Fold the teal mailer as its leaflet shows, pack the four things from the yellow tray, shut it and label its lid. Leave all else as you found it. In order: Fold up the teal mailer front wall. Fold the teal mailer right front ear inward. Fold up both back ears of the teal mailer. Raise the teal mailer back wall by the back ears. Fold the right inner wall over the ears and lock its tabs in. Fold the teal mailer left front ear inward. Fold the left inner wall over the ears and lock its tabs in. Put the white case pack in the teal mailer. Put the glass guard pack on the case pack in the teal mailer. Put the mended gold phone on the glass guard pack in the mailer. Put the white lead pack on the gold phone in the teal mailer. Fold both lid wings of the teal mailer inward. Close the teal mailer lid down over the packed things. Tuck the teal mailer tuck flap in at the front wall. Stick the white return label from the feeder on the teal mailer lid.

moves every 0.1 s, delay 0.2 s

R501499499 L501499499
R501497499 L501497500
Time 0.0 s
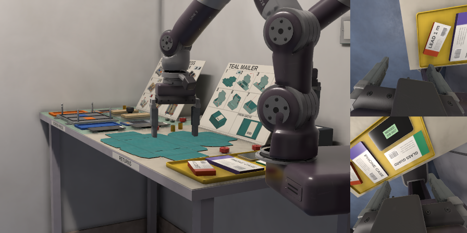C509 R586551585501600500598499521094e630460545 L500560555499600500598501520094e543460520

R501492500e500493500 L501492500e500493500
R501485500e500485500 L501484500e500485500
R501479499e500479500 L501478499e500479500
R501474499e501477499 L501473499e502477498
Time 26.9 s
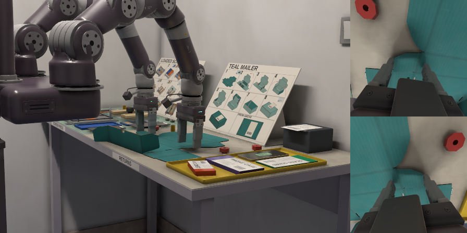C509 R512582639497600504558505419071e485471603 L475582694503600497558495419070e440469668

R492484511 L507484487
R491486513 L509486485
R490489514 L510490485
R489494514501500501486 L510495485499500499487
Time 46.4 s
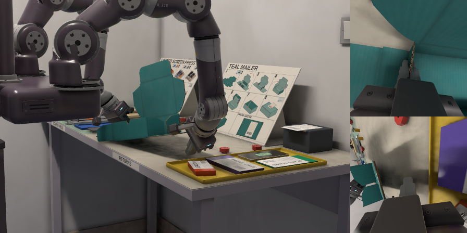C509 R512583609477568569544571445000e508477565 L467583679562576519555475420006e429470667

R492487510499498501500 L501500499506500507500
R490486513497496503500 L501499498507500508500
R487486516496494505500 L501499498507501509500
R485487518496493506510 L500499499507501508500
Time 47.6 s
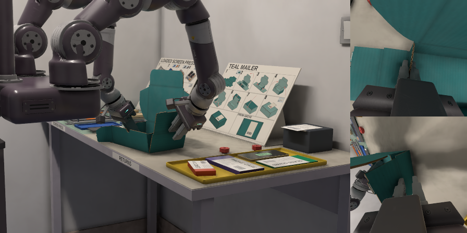C509 R499572626456571555544571444020e500468580 L468584678547583530558497418006e435467657

R491500509
R492501508 L500500499
R493502508497500497500 L500501499501501499500
R493502508493500494504 L500503499502502498500
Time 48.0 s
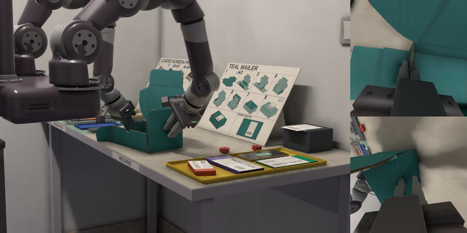C509 R495571630456571555544570444019e498467583 L467584678547583530559497419007e435467657

R493502507492500493500 L500504498503502497500
R494503507492500493505 L499506497502502497500
R495505506493500494500 L499507497502502498500
R495506507493500494504 L498509497502503498500
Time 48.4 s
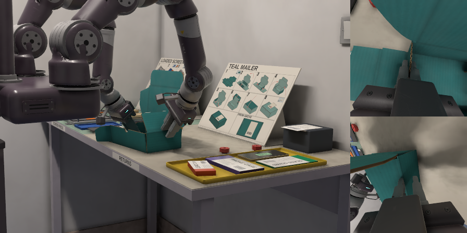C509 R494572631463580547550560437022e493463587 L468584679549580533559497419007e435469657

R495506508492499494500 L498509496
R494506509491499493516
R492504510488499491500
R491500509485499490505
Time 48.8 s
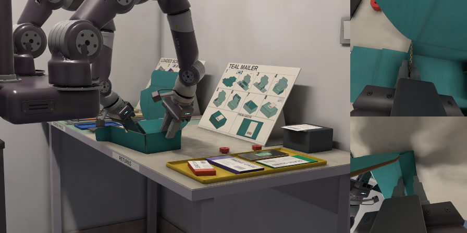C509 R494573632471588538555548431039e488461591 L468584679551578536559498420008e436470657

R494501506485500489500
R497506503486500489500
R498512501486500489500
R498518501485500489500
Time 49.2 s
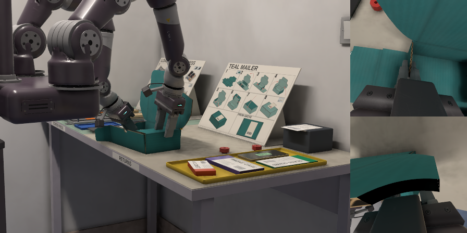C509 R491573634485597519561524424044e480457598 L468584679552578535558498419007e436470657

R499525501487500490500
R501501502500500501500 L501501501500500500500
R502501501502500503500
hold
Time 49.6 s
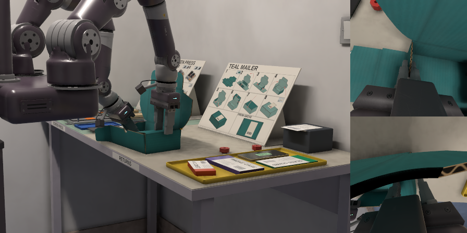C509 R491572634492599509562511422044e476456601 L467584679551578536559498419007e436470657

hold
R499501499 L500501499
hold
R498500499501501501508
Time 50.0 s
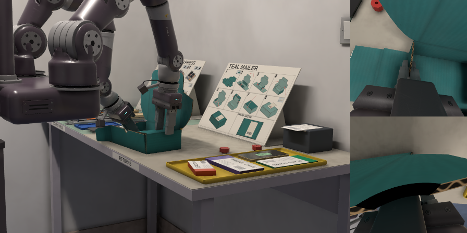C509 R492572635492599509562512423044e476456601 L468584680551578536559498419006e436470657

R496498500506502504500
R495496501510503506514 L500502499
R496496502507502504500
R497499503
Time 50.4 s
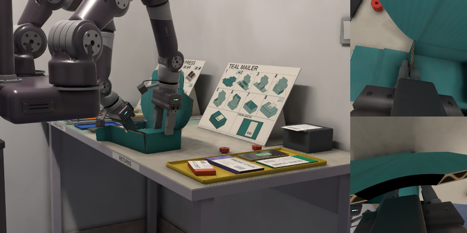C509 R491571636488598517559520422058e477455599 L468584680552578536559498419006e436470657

R497503503498500499500
R498508502495500497500
R499511500494500496500
R500513499494500495494
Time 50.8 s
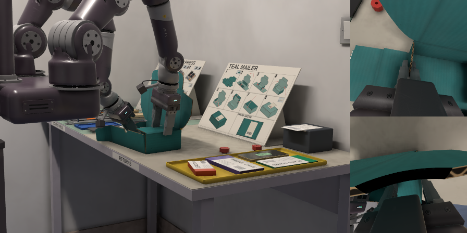C509 R490572637489598515559519422058e477456600 L468584680552578536559498419006e436470657

R500514498493500495500
R501514498493500495495
R501511497494500495500
R501508498496500496500
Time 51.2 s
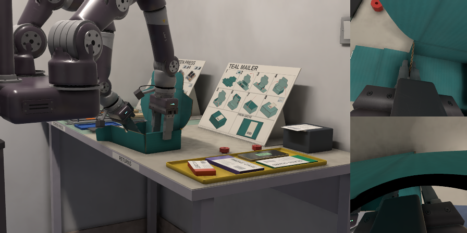C509 R490578636495600506560507420048e475460605 L468584680552578536559499419006e436470657

hold
R500502499
hold
hold
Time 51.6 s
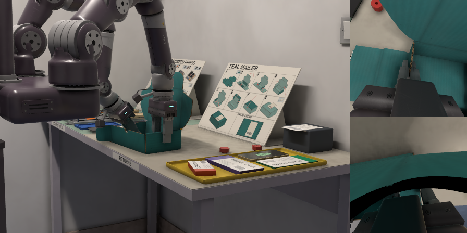C509 R490580636499600502560503420048e474462606 L468584680552578536559499419006e436470657

R500501499500500500494
R501503498499500499500 L500503499
R502506497498500498491
R502510496 L501504499
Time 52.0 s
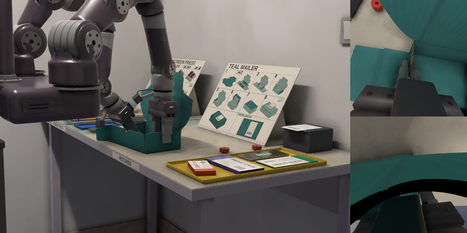C509 R491580636499600502560502420042e474462607 L468584680552578536559498419006e436470657

R502511497499499500490 L501505499
R503505496499499500500
R503501496499500500490
R504498495499500499500
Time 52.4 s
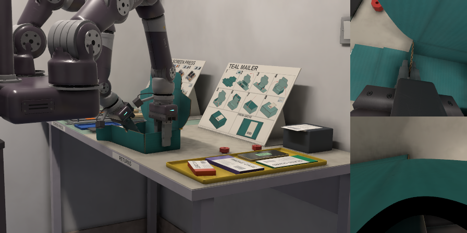C509 R491583634500600500560500420028e475464607 L468584680552577537559498419007e436471657

R504496494498500498490
R503494495497499497490
R502493496496499497490
R501493498497499497491
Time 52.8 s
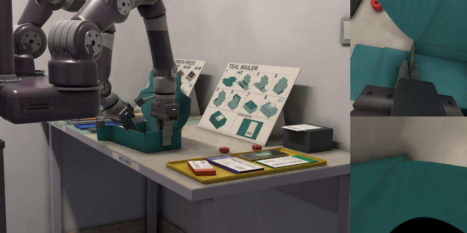C509 R493581633500600500560500420017e476463606 L468584680552577536559498419006e436471657

R500495498
R500496499
hold
L499503499
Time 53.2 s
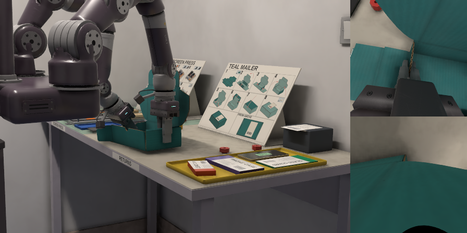C509 R493580632502600497560496420013e474462606 L468584680552577535559497419006e436471658

hold
hold
R500502499 L499502499
R500505499
R499507499 L499501499
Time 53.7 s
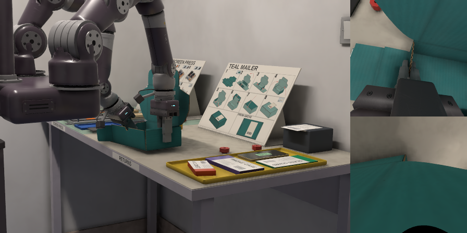C509 R493580633503600496560496420013e474462606 L468585680552577535559497419006e436471657

R499508500
R499507500
R499507500 L500500499
R499509500
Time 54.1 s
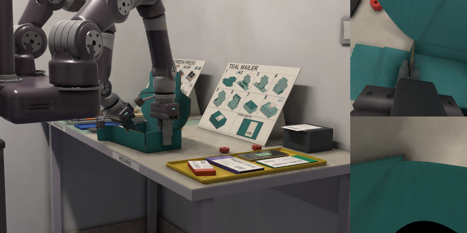C509 R493582632502600498560497420013e475464607 L468585680551578536559499419006e436471657

R499511500
R499513500
R499515499
hold
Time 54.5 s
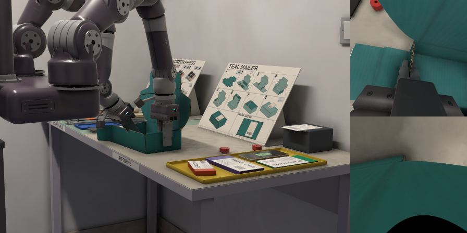C509 R493583632503600498560497420014e475464607 L468585680551578536559498419006e436471657

hold
R498511499
hold
hold
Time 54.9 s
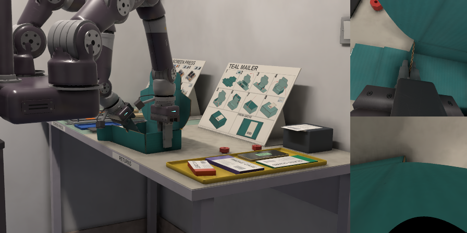C509 R494584633503600499560497420013e476465607 L468585680551578536559498419006e436471657

R498506499498500500505 L500496499499500500514
R498502499 L500492499499500500520
L500492500
R498501499 L498494499499501501500
R498501498499499500500 L490484492497500505500
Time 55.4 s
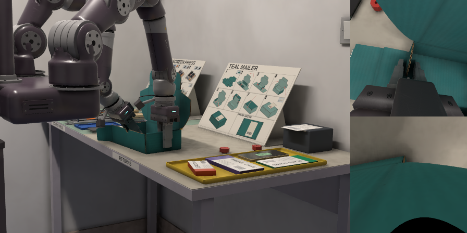C509 R493584633503600498560497420013e475465607 L468583679551578536559498419026e435469657

R500501497 L484472485494499510496
R510501492 L487472483490500513500
R521501486 L494480484487501514495
R531501482 L501486485487501515500
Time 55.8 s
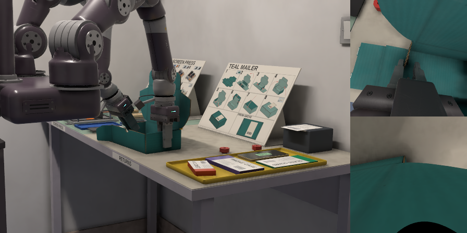C509 R494584632502600498560497420014e476465607 L464575676544585531559499420022e430456652

R536501480 L503488484487500517495
R534501480 L501489479488500517500
R528501483 L496490473489500517497
R516501489 L487493463491500515500
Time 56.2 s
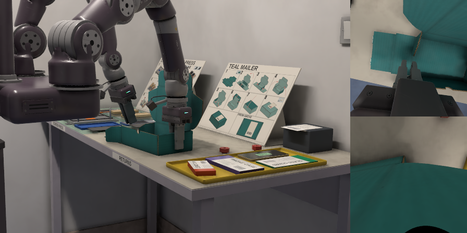C509 R507584626502600498561497421014e485466601 L464570670524596514559497420012e429448649

R507500495 L479499456492500512497
R501500498 L479512460494500509500
L484525469496500507500
L490539483
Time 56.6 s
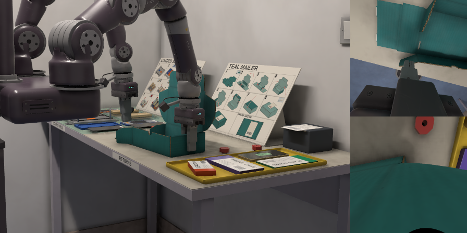C509 R512584622502600498561497420014e488466599 L458568654505600502560498420000e432447643

L496543495
L499529509500500500500
L501510519
L505500526
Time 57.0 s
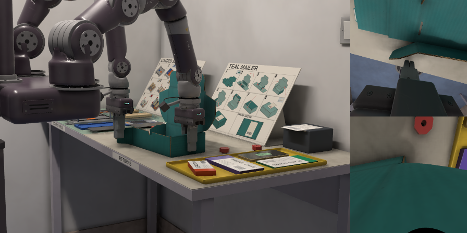C509 R512584622502600498561497420013e488466599 L455584649499600499560500420000e441459645

L509499529
L513500527500500500500
L518500522
L522500511
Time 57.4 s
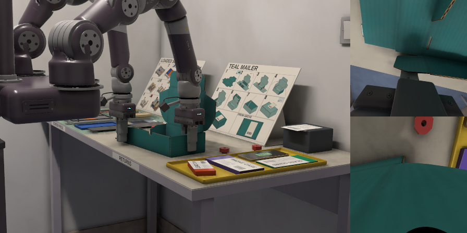C509 R512584622502600498560497420013e488466599 L458585660500600499560499420000e440461652

L527499501
L532499496
L534499494
L530500490
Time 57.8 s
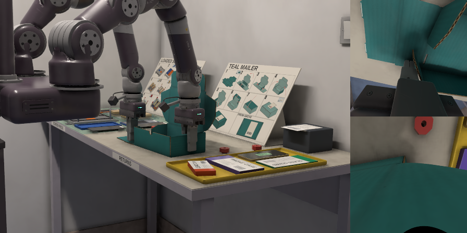C509 R512584622502600498560497420013e488466599 L468585664499600499560500420000e444464652

L522500485
L511499482
L503499481
L497499482
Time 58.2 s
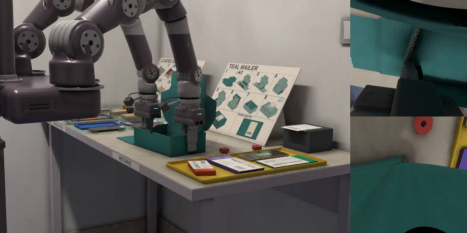C509 R513584622502600498560497420013e488466599 L479585660499600499560500420000e448466647

L494499484
L494499487
L495499491
hold
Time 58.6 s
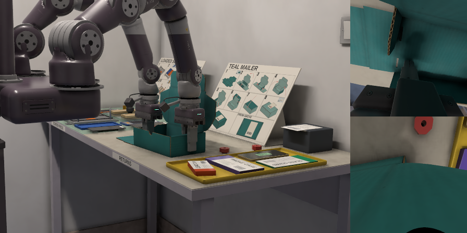C509 R512584622502600498560497420013e488466599 L478585653500600500560500420000e449465643

hold
L503500507
L506500515
L505499522
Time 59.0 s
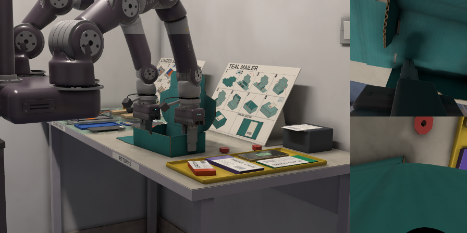C509 R512584622502600498560497420013e488466599 L478585651500600499560500420000e449465643

L500499524
L487500519
L477499513
L481499506
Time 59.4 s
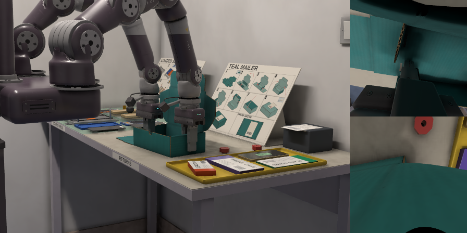C509 R512584622502600498560497420013e488466599 L479585660500600499560499420000e447466649

hold
hold
hold
hold
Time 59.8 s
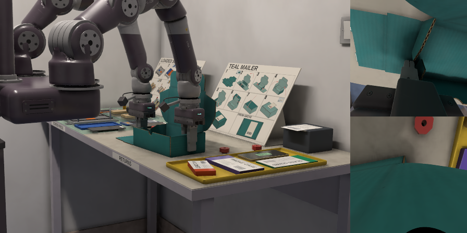C509 R512584622502600498560497420013e488466599 L473585663500600499560499420000e445465651

hold
L500499500
hold
hold
L500499499
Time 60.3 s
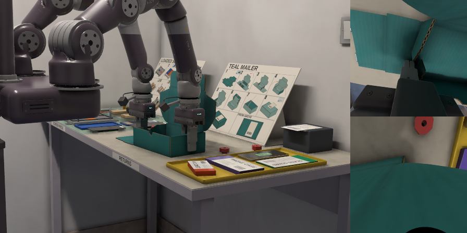C509 R512584622502600498560497420013e488466599 L473585663500600499560500420000e445465651

hold
hold
hold
R499500499499500500490 L496481508497500498500
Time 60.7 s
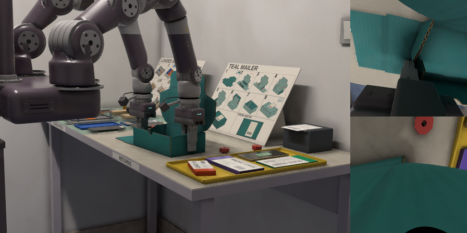C509 R512584622502600498560497420013e488466599 L473585663500600499560500420000e446465651

R499500499500500500500 L492463517494500495500
R499500499503500502500 L488459525493500491500
R500500498506500505500 L485465531493499489500
R501500498508500506500 L483476537494498486500
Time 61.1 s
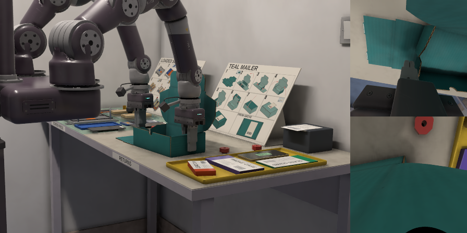C509 R512584622501600499560499420013e488466599 L470574669507600493560490420000e437456655

R501500498508500506500 L481485541494497483500
R501500498508500506500 L479490544495496482500
R501500498508501506500 L480491543495497482500
R501500498506501504500 L483497536493497483500
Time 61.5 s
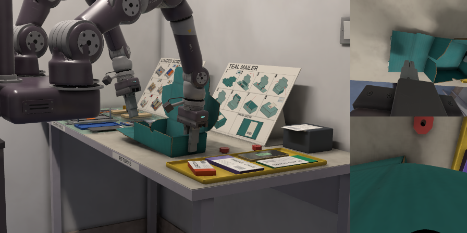C509 R513584622492599511560513421013e493466594 L462566686530594485558470425000e421454666

L487504527490498483500
L491514517486499484500
L494522509483499485500
L499530500485499488500
